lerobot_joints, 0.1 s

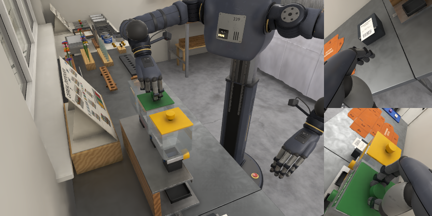R joints 80 28 -69 85 83 -69 -5, 598 -34 374, 0 0 -100, 51 86 0, 18, tips 15 29 124, 24 61 126, 5 63 125, -10 43 56, -22 42 51. L joints 41 89 -73 113 64 -24 17, 430 398 165, 0 0 -100, -94 34 0, 96, tips 15 23 117, 22 -117 118, 4 -118 118, -12 -118 115, -28 -115 95. Torso joints 812. Base. Camera 1150 463 819, -63 -54 -56, -62 78 -5
{"right_j1.pos": 80.5, "right_j2.pos": 28.1, "right_j3.pos": -69.0, "right_j4.pos": 85.3, "right_j5.pos": 83.2, "right_j6.pos": -68.7, "right_j7.pos": -5.0, "right_grip.pos": 19, "right_thumb_x.pos": 15.3, "right_thumb_y.pos": 28.8, "right_thumb_z.pos": 124.3, "right_index_x.pos": 24.4, "right_index_y.pos": 61.1, "right_index_z.pos": 125.6, "right_middle_x.pos": 5.1, "right_middle_y.pos": 63.0, "right_middle_z.pos": 125.4, "right_ring_x.pos": -9.9, "right_ring_y.pos": 42.9, "right_ring_z.pos": 55.7, "right_little_x.pos": -21.9, "right_little_y.pos": 42.1, "right_little_z.pos": 51.1, "left_j1.pos": 40.7, "left_j2.pos": 89.1, "left_j3.pos": -73.4, "left_j4.pos": 112.9, "left_j5.pos": 63.7, "left_j6.pos": -24.0, "left_j7.pos": 16.9, "left_grip.pos": 100, "left_thumb_x.pos": 15.0, "left_thumb_y.pos": 23.3, "left_thumb_z.pos": 117.1, "left_index_x.pos": 21.5, "left_index_y.pos": -117.2, "left_index_z.pos": 117.9, "left_middle_x.pos": 3.8, "left_middle_y.pos": -117.9, "left_middle_z.pos": 118.5, "left_ring_x.pos": -12.2, "left_ring_y.pos": -118.1, "left_ring_z.pos": 115.1, "left_little_x.pos": -28.3, "left_little_y.pos": -114.6, "left_little_z.pos": 94.7, "t1.pos": 811.5, "forward.pos": 0.0, "left.pos": 0.0, "turn_left.pos": 0.0}

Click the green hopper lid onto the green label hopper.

{"right_j1.pos": 80.6, "right_j2.pos": 28.1, "right_j3.pos": -69.0, "right_j4.pos": 85.4, "right_j5.pos": 83.1, "right_j6.pos": -68.8, "right_j7.pos": -4.9, "right_grip.pos": 20, "right_thumb_x.pos": 15.2, "right_thumb_y.pos": 27.1, "right_thumb_z.pos": 124.4, "right_index_x.pos": 24.3, "right_index_y.pos": 62.6, "right_index_z.pos": 125.5, "right_middle_x.pos": 5.1, "right_middle_y.pos": 64.5, "right_middle_z.pos": 125.4, "right_ring_x.pos": -10.0, "right_ring_y.pos": 43.1, "right_ring_z.pos": 55.3, "right_little_x.pos": -21.6, "right_little_y.pos": 42.1, "right_little_z.pos": 51.1, "left_j1.pos": 40.7, "left_j2.pos": 89.1, "left_j3.pos": -73.5, "left_j4.pos": 112.9, "left_j5.pos": 63.6, "left_j6.pos": -24.0, "left_j7.pos": 17.0, "left_grip.pos": 100, "left_thumb_x.pos": 15.1, "left_thumb_y.pos": 23.4, "left_thumb_z.pos": 117.1, "left_index_x.pos": 21.5, "left_index_y.pos": -117.2, "left_index_z.pos": 117.9, "left_middle_x.pos": 3.8, "left_middle_y.pos": -117.9, "left_middle_z.pos": 118.5, "left_ring_x.pos": -12.2, "left_ring_y.pos": -118.2, "left_ring_z.pos": 115.1, "left_little_x.pos": -28.3, "left_little_y.pos": -114.6, "left_little_z.pos": 94.7, "t1.pos": 811.6, "forward.pos": 0.1, "left.pos": 0.0, "turn_left.pos": 0.0}
